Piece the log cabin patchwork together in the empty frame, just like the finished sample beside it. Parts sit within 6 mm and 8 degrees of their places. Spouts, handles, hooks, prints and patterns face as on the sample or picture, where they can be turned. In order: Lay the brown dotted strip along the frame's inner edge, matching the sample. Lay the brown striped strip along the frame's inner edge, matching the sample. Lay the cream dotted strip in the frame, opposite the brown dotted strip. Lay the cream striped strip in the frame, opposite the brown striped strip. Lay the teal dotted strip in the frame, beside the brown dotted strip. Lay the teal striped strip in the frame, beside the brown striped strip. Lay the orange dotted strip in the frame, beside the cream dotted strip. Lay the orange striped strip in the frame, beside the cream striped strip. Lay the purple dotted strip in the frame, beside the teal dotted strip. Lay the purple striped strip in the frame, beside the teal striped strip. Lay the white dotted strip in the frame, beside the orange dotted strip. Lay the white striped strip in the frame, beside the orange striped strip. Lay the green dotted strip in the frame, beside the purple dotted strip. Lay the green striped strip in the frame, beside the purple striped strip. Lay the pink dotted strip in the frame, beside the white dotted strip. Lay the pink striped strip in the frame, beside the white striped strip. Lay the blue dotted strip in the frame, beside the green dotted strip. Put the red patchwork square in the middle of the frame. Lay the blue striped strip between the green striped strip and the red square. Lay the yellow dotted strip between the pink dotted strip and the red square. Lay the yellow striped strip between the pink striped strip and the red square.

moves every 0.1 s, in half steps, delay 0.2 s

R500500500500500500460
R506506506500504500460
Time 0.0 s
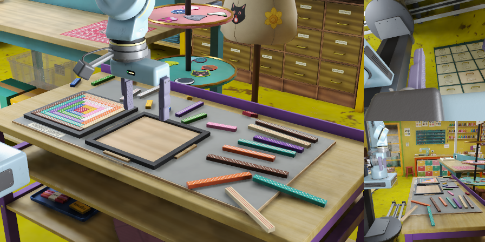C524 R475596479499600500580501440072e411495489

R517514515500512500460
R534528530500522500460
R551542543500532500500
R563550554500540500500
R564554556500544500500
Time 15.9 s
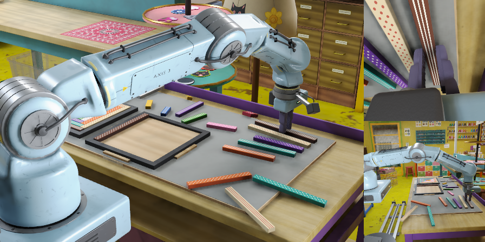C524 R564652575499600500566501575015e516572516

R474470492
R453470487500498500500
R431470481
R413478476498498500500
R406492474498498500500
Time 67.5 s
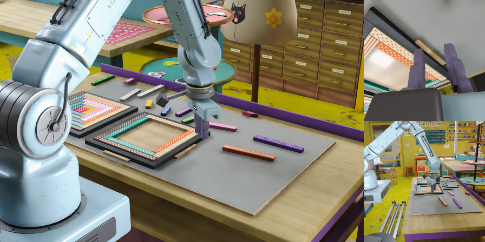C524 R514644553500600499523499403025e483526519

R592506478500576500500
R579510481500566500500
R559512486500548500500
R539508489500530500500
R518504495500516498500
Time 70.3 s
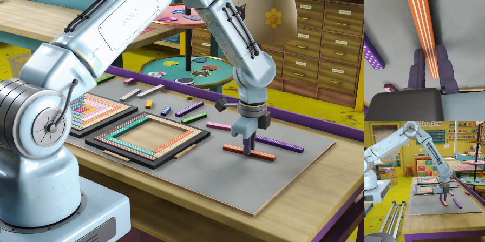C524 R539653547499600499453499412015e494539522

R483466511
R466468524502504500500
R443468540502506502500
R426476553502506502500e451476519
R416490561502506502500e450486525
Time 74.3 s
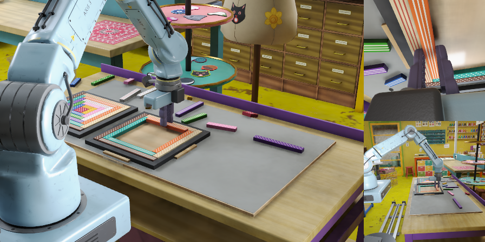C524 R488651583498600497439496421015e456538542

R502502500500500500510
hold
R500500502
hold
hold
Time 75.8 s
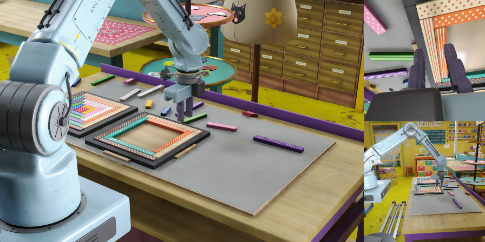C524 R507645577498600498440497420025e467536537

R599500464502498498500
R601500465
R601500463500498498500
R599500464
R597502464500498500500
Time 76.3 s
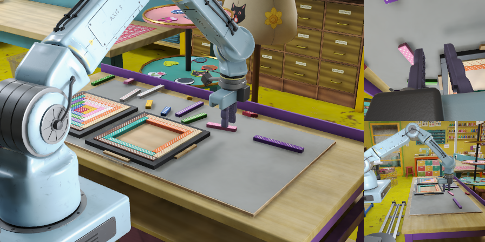C524 R534645567499600499442498419025e485541531

R590508468502496500500
R580512471
R560512478
R537508486500500498500
R516504495
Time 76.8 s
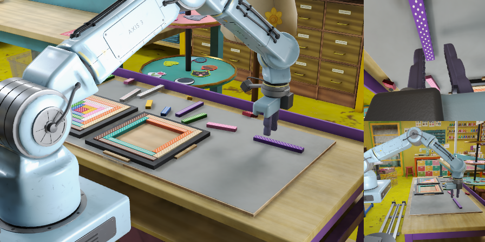C524 R557647559499600499444499417025e499550525

hold
R500500500
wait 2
R500508502
R500516504
R500522504
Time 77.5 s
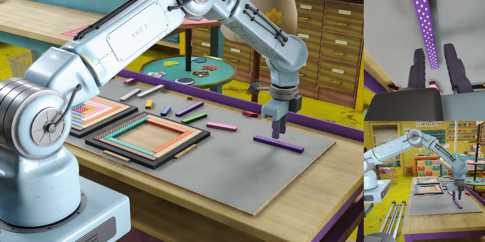C524 R559647559500600500444499417025e501552524

R500524502
R500520502
R500512500
R500506500
hold
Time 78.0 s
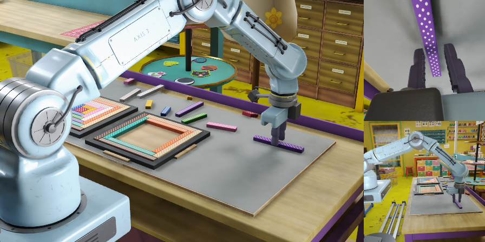C524 R559653559499600500444499417025e502555525

hold
hold
R500500500500500500475
hold
hold
hold
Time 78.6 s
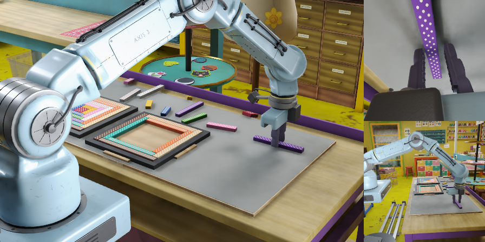C524 R559653559500600500444499417019e502556525

hold
hold
R500492500
R500476500
R494464496500494500500
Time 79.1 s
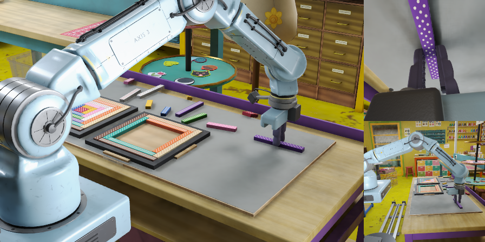C524 R559653559499600500444499417015e502555525

R487466487500482502500
R474468472500462502500
R459468455498442502500
R446474442498426502500
R440488436498416504500
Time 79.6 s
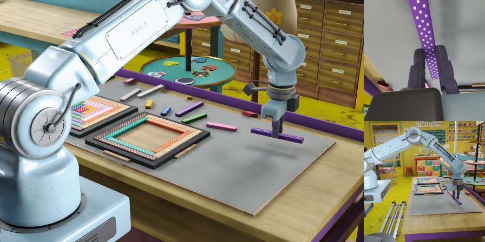C524 R555645555499600499462499407015e499543520

R438498436498414504500e502444444
R436500436498412504500
R438500436498414506500
R440500438498418506500
R449500447500430506500
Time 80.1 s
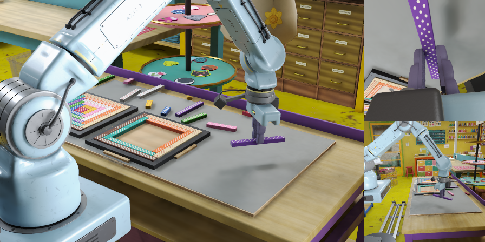C524 R538642537497600497541498409015e499527505

R462498461500448504500
R479500479500470502500
hold
hold
hold
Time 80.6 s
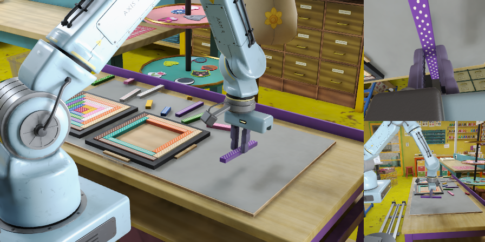C524 R528642526496600495580500439015e498522499

hold
B500503500
B500510500
B500521500
B500531500
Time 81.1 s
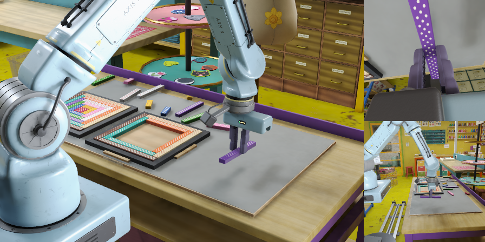C524 R527642527495600495579501439015e497522500

B500541500
B500549500
B500555500
B500559499
B500563499
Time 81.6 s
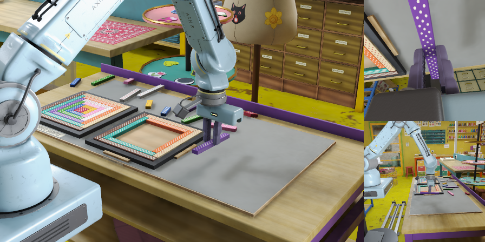C524 R508642542495600495579500439015e479522514

B500565500
B500563500
B500561500
B501556500
B501549500
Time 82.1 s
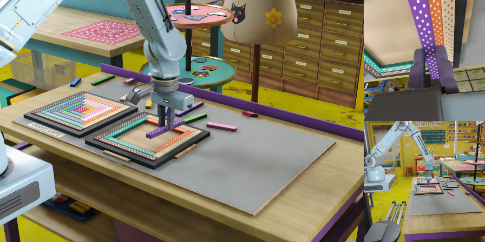C524 R480642562496600495579500439015e451522535

B499542499
R500498498 B499534499
B501525500
B501514500
hold
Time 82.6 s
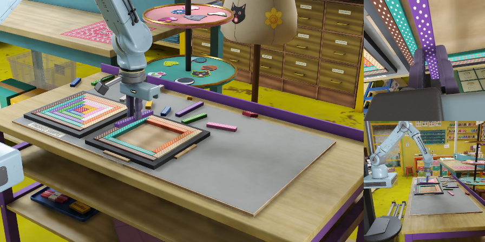C524 R463642576496600495579500439015e434522548

hold
hold
hold
hold
R500508502
R500514502
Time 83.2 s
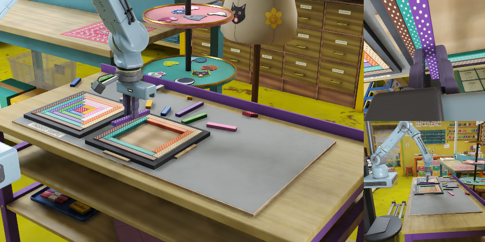C524 R463642576495600495579500439015e433522548

R500518502500498500500
R500516502
R500510502
hold
hold
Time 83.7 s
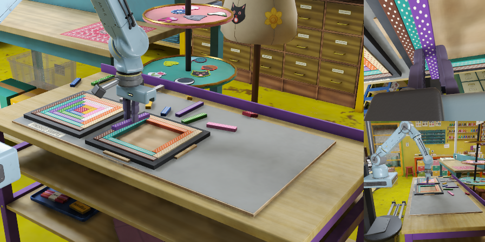C524 R462646577495600495580500440015e434525550

hold
hold
hold
R502500498
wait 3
R500512500500500502500
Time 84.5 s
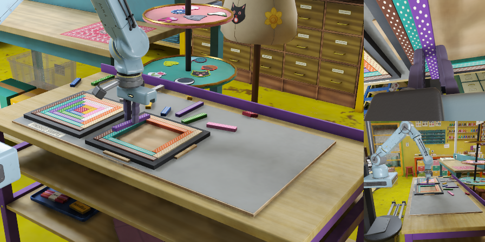C524 R463646576496600495580500440015e434525550

R500522500502500502500
R500520500502500502500
R498510502
R502504504
R504502504
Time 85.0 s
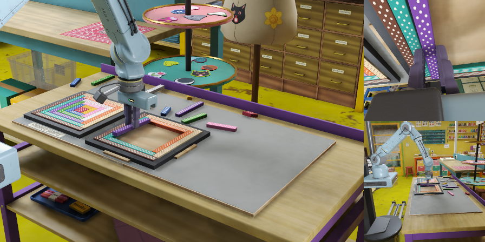C524 R463649576494600496580502440015e437527550

R502504502504500496500
R500506502509500493500
R498504500508500495500
R498502500
R498502500502500498500
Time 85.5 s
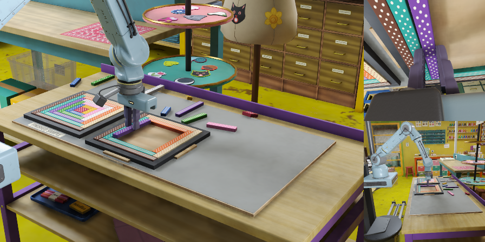C524 R463651577497600499580502439015e437527549

R496502502
hold
hold
R500500500500500500510
hold
